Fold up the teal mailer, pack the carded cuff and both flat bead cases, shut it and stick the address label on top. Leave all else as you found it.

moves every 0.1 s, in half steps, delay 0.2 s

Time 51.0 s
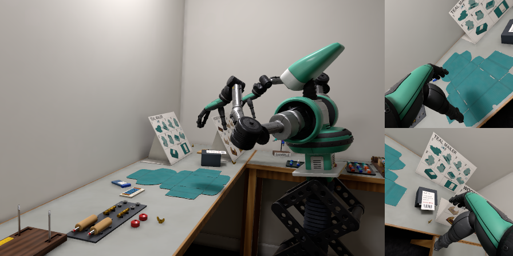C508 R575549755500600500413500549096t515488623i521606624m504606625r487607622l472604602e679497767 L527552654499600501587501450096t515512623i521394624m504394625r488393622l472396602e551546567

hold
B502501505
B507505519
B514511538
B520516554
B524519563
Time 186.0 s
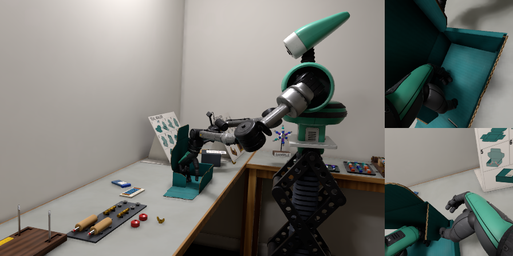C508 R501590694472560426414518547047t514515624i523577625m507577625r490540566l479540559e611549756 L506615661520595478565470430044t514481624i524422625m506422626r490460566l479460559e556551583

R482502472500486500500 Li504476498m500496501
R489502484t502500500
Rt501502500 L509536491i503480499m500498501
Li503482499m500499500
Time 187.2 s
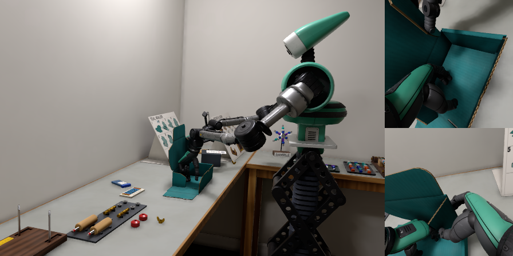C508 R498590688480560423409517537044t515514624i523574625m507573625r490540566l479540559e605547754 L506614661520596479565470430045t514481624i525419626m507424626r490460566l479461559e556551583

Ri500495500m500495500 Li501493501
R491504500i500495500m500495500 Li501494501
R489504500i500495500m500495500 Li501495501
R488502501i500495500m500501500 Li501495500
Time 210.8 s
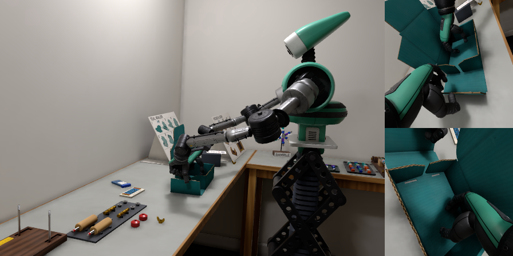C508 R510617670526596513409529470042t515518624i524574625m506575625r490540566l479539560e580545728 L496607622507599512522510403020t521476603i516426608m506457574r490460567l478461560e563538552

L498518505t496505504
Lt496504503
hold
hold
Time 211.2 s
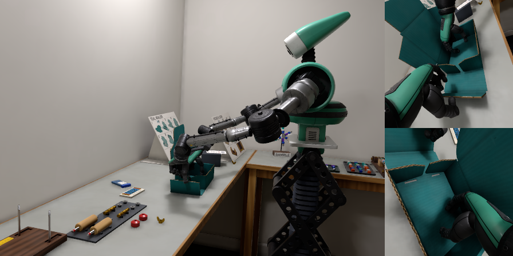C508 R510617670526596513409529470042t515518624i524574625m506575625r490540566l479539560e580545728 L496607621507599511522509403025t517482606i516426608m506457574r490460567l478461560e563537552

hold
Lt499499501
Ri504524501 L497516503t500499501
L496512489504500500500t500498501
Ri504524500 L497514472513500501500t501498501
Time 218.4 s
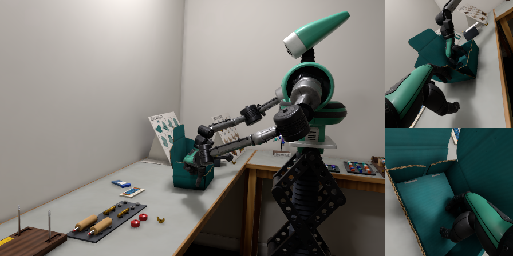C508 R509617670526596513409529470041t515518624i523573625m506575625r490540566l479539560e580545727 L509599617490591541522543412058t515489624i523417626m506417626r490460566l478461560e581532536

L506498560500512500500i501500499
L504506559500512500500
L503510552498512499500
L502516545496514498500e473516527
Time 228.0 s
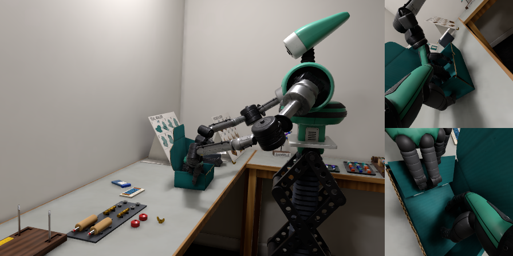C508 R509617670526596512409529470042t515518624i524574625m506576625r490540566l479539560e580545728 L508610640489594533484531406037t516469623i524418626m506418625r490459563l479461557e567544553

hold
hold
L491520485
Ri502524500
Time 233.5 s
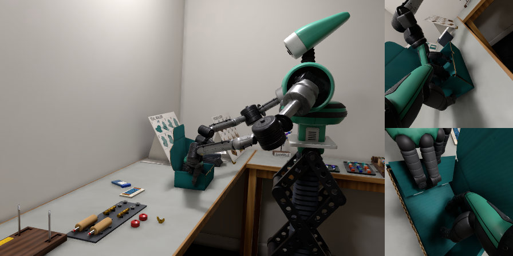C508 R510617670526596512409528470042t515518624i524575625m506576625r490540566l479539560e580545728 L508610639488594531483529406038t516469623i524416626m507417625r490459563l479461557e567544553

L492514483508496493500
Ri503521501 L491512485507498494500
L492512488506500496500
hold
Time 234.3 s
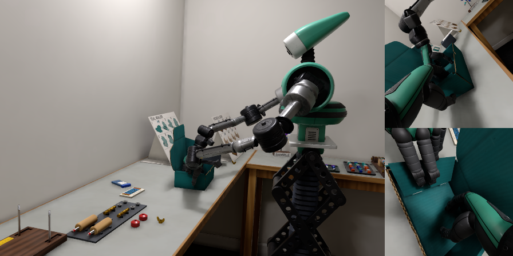C508 R509616670526596512409528470042t515518624i524573625m506576625r490540566l479539560e580545728 L508610638491592537485536408037t516469623i524418626m506417625r490459563l479461557e568545553

Ri503524500
L494508493t500499499i500507499r500500499l500500499
Lt500497499m500505499
Lt500496499i499508499m500506499r500500498l500499499
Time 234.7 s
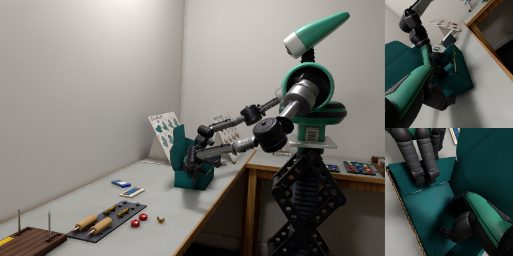C508 R509617670526596512409528470042t515518624i524574625m506576625r490540566l479539560e580545728 L508610638491592537485536408035t516469623i524419626m506418625r490459563l478461557e568545553

Ri503525500 Lt500496499i499508499m500507499
Lt500495499i499508499m500507499l501499499
Lt500495499i499509499m500507499
Lt501495498i499509499m499508498r500500498
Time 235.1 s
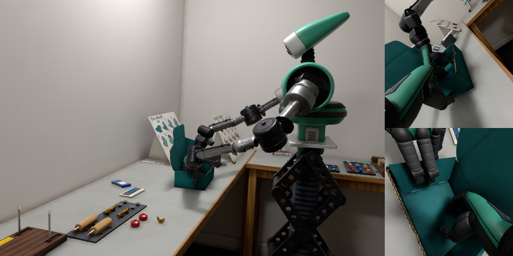C508 R509616670526596512409528470042t515518624i524574625m506576625r490540566l479539560e580545728 L508610638491592537485536408028t516464622i524422625m507421625r490459562l478460556e568545553

Ri503526499 Lt501494498i499510499m499508498l500500499
Lt501495498m500509498
Lt500495499i499510498m500509498r500500498l500500499
Lt500496499i499511498m500509498
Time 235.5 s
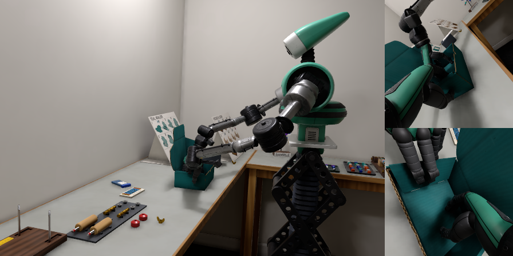C508 R509617670526596512409529470042t515518624i524574625m506576625r490540566l479539560e580545728 L508610638491592537485536408018t517458620i523425625m506424625r490459561l479460555e568545553

L495504498t500495499i499511498m499510498l500500499
Ri502525500 L495502496496500500500t501493498i499512498m499511498r500500498
Ri502524500 L495502491493500501500t501491497i499512498
L493500492488500501500t501489496i499512498m500511497l501499499
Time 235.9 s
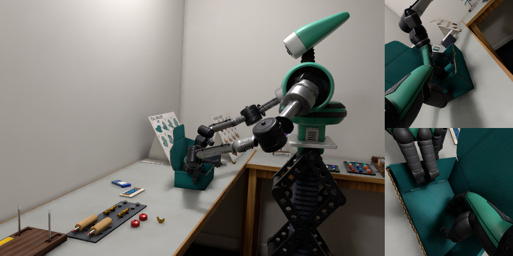C508 R509617670526596512409529470042t515518624i524574624m506576625r490540566l479539560e580545728 L508610639491593536485535407016t516457620i523427625m506426625r490458559l478460554e568545553

Ri503524501 L494496495486500502500t501488495i499514497m500513496
L494496495488500503500i499515497m500514496r500499499
Ri503523501 L494496495490498502500t502486493i499516496m500514495l500500499
L494498493491498500500t502485492m500514495r500499499
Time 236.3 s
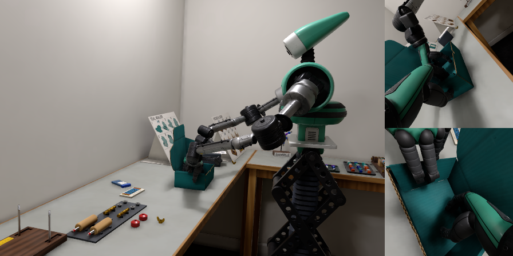C508 R509617670526596512409529470042t515518624i524574625m506576625r490540566l479539560e580545728 L508610639489595528484526405014t516456621i523427625m506426625r490458558l479459553e567543552

L494498493494500499500t502483492i498516496m499514495
Li498517496m499515495r500500499
Lt502482491
Lr499500499l500499499
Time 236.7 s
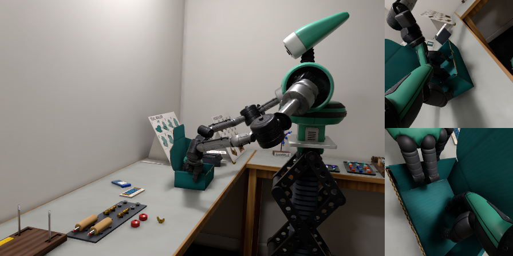C508 R509617670526596512409529470042t515518624i524573625m506576625r490540566l479539560e580545728 L508610639489596524484522404013t516456621i523428625m506427625r490457557l478459552e566542552

Ri502524500 Lt503482490
hold
Lr500499499
hold
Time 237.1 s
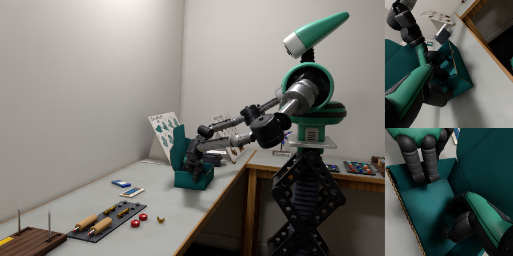C508 R509617670526596512409529470042t515518624i523574625m506576625r490540566l479539560e580545728 L508610638489596524484522404013t516455620i524428626m506427625r490457556l478458551e566542552

L494500493498500499500
L493506497488500501500
Rm501500501 L494512499478500501500
L494516499472500499500
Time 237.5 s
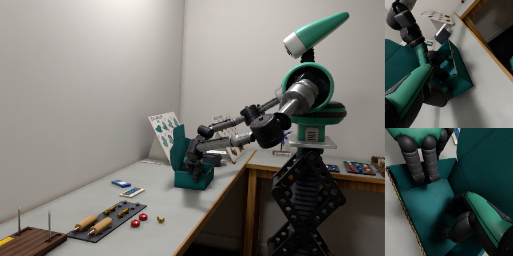C508 R509617670526596512409529470042t515518624i523574624m506576625r490540566l479539560e580545728 L508610638488597521484520403011t517455620i524429626m506427625r490457556l478458551e565541552

L494522499472500494500
Ri503523501 L495528498471500491500t502482491i498516495m500514495
Ri503522501 L495534496469500491500
R506538505m499500500 L496538494470500493500
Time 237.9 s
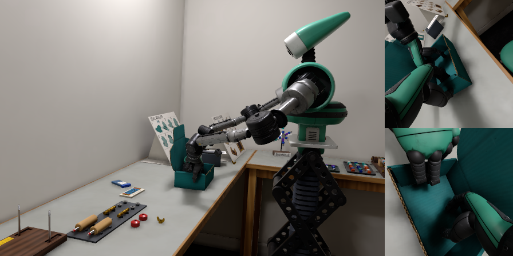C508 R510616670526596513409528470042t515518624i523575625m507575626r490540566l479539560e580545727 L508610638489599504484502401007t517454620i523433625m506432624r490457555l478458551e561539556

Ri503521500 L496540494471498496500
R506540505i504520500 L497542492471498496500
L497544492471498496500
Ri504520501 L496542489478498495500
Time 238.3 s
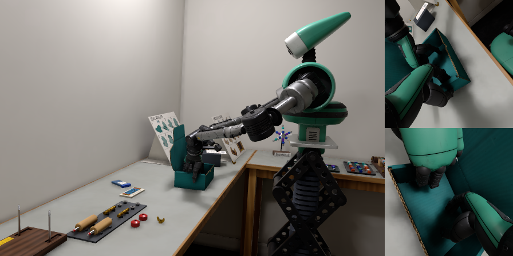C508 R510616670525596512409528470043t515518624i523576625m506576626r490540566l479539560e580545728 L507611639487598487484485402004t517455620i523436624m507435622r490457554l478458551e557537560

L496540485
Ri503520501
hold
hold
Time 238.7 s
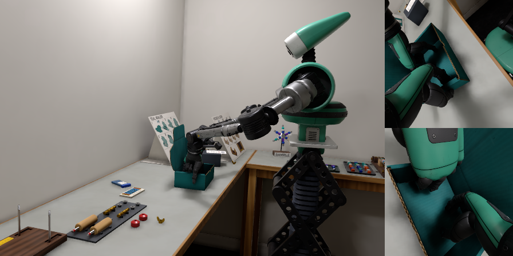C508 R510616670525596512409528470042t515518624i524575625m506575626r490540566l479539560e580545728 L507611639486597479485477404005t516456621i522437623m507436621r490457554l478458551e555537562

L497536483493498492500t502482491i500508498m499507499
L498530486487498490500t502483493i500508499m499506500
L497530488485498489500t502485493i499507499m499505500
L497536488t502485494i499507499
L498538486t502486494
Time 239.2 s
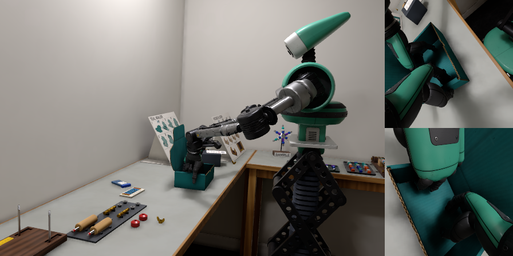C508 R509616670525596512409528470042t515518624i524574625m506575626r490540566l479539560e580545728 L508611639489596475484474405005t516457621i523437624m506436623r490456554l478458551e554537564

L498540484m500504499
Ri502521500 L497540481
L497540481
L497540481t502485494i499505499
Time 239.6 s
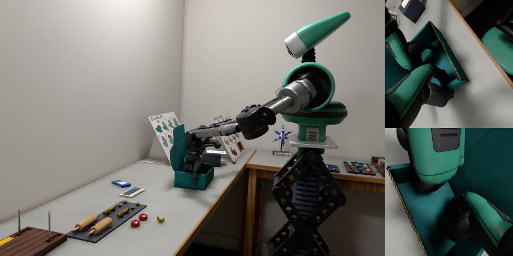C508 R510616670525596512409528470042t515518624i524575625m506575626r490540566l479539560e580545728 L508612639489596474484473405006t515458622i523438624m506437622r490457554l478458551e554537565

hold
hold
Ri503520501 Lt502484493i500506498m500504499
hold
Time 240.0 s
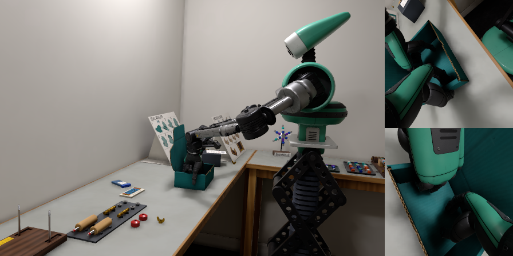C508 R510616670525596512409528470042t515518624i524575625m506575626r490540566l479539560e580545728 L508613639488596474484472405006t515458622i523438624m506437622r490457553l478458551e554538565

R508540506506500492500 L499534482t501492497i500503499m500502500r500500501
R509540504504500495500 L498530484t500500501i499500500m499500500r500500501
R511540505503500499500 L499528487t500501500i499499500m500499500
R513540506502498501500 L500522489t500501499i500498500m500498500r500500501
R513540506504498502500 L500518491t500501499i500497500m500497500
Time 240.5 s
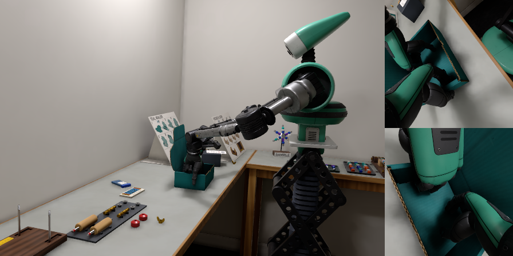C508 R510617670522597511408525470042t515518624i524574625m506575626r490540566l479539560e581546729 L508613640489596473484472405008t515461623i522437624m505437622r490457552l478458551e554538565

R511542505504500502500 L501514494t500502499i500497500m500497500
R511542505504500502500 L501512494t500513501i500493501m500492501r500501506l500502503
R511542505502500501500i503522500 Lt500516501i501494501m501493502r500502507l500501503
R511542505503498499500 L496504494504498495500t500512501m501496502r500502512l500501503
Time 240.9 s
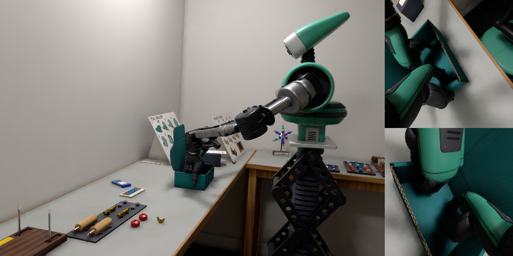C508 R510617670515599509406517469041t515518624i524574625m506575626r490540566l479539560e584547733 L508613640490596473484471406018t515465622i522433624m506432623r490457553l478458551e553538565

R511542505503498499500i503523500 L494490493509496495500t500505501i501499501m500500502r500502511l501502504
R511540505503500499500m501500499 L493468490513494495500r500501510
R509540504 L491442491520490496500t500501501r499500509l501501504
L487422494522478490500t500499500r500500503l501500503
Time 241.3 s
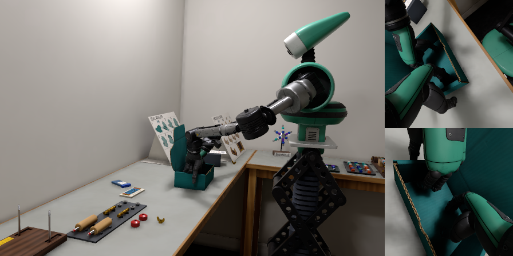C508 R510618670508599506406510468042t515518624i523575625m506575625r490540566l479539560e586548735 L508609639491597477486476404034t515477624i524429625m506428625r490460565l478461556e555537562

L483420488518460484500t501494499i500502499m500502499r500500498
L477426483511442476500t500498500i500502500m500502500r500500497
L472432479507432470500t500497500i500502500m500502500
Rm500500501 L465434480505428469500t500493499i499504500m500504499r500500497l500500498e499470482
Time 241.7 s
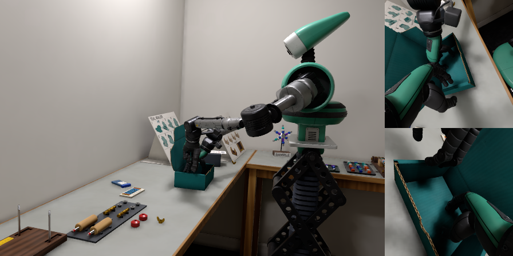C508 R510618670508600506406509468042t515518624i524575625m507575625r490540566l479539560e587549735 L507593637505599489510488401029t515474624i524431625m506430625r490460566l479461559e557532555

L455432482503426473500t500501500i500500501m500501500r500500499l500500501e498468484
L441428489502428481500i500499500r500500501l500500501e491470496
L426426500502430490500t500505501r500500501
Rm499500500 L413426507502432496500
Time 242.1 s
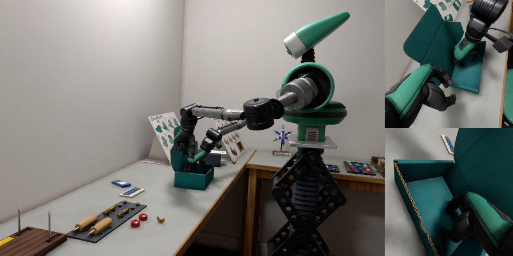C508 R510618670508600506406509468042t515518624i524575625m507576625r490540566l479539560e587548735 L500578634526596500555485418027t515473624i523432626m506432625r490460566l479461559e557526552

L413430509501436498500
L425442521496442500500
L440458541489450504500
L457476553487462505500
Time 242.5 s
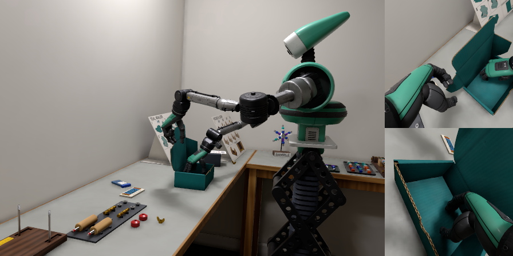C508 R510618670508600506406509468042t515518624i524575625m506575625r490540566l479539560e587548735 L484563636525596512585484450029t515476624i523431625m506431625r490460566l479461560e551522557

L469490550487474505500
L481498533489486504500
L489504515495494502500
hold
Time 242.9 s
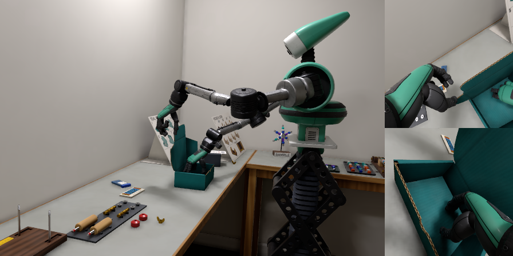C508 R510618670508600506406509468042t515518624i524575625m506575625r490540566l479539560e587548735 L478559646520598509594484471029t515476624i523431625m506431625r490460566l479461560e545520567

Rm501500500
L494504499
hold
hold
Ri503521501 L493506501
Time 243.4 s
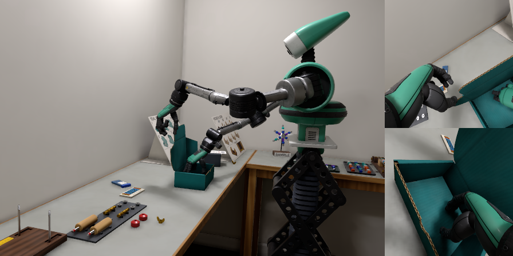C508 R510618670508600506406509468042t515518624i524575625m507575625r490540566l479539560e587548735 L478558646519598509594484471029t515476624i523431625m506431625r490460566l479461560e545519568

hold
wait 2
L500504515497500501500
Ri504522500 L506502531494502504500e491492516
L513500545492502507500
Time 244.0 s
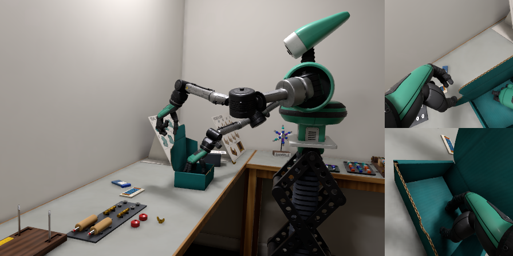C508 R510618670508600506406509468042t515518624i523574625m507575625r490540566l479539560e587548735 L478559646519598508595484471029t515476624i523431625m506431625r490460566l479461560e545520569

Ri504523500 L513500550491502509500t500496500i500502500m500502500
L515500550491502509500t500494500i500504500m500504500
Ri503523500 L516502549491502509500i500504500m500505500
L514502543492502507500t500495500i500504500m500505500
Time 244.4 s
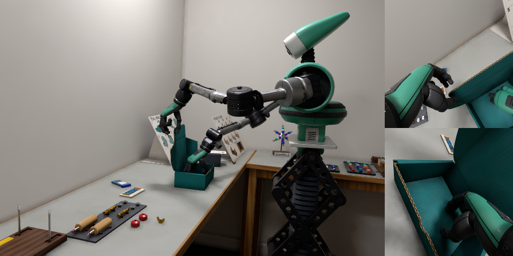C508 R510618670508600506406509468042t515518624i524574625m507575625r490540566l479539560e587549736 L482558655513599503595488471026t515474624i523432625m506432625r490460566l479461560e542518574

L510502537493502506500t500496500i500504500m500505500
L501502522t500496500i500504500m500505500
L496504509t500496500i500504500m500505500
Lt500496500i500504500m500505500
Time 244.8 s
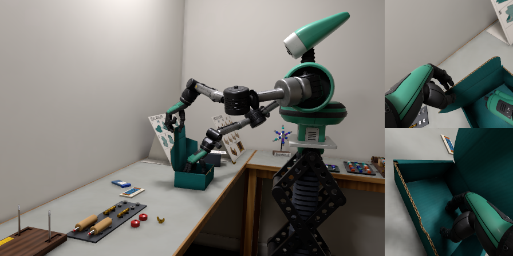C508 R510618670508600506406509468042t515518624i524575625m507575625r490540566l479539560e587549736 L486558663508600497595492470014t515467624i523438625m506439625r490460566l479461560e541518579

Lt500495500i500505500m500505500
Lt500495500i500505500m500505500
Lt500495500i500505500m500505500
Ri503523500 Lt499500500i500505500m501500500
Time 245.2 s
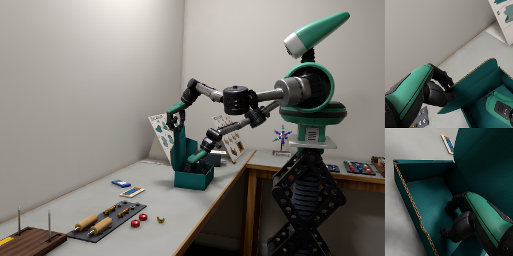C508 R510618670508600506406509468042t515518624i524575625m507575625r490540566l479539560e587549736 L486558664508600497595492470003t515462625i524443625m506445625r490460566l479461560e541518580

Lt500494498i500502499m500502498
Lt501484494i499505497m500507496r500499498l500500498
Lt503475489i497509495m499511494r500500497l501500497
Lt503474488i497511495m499512494r500500497
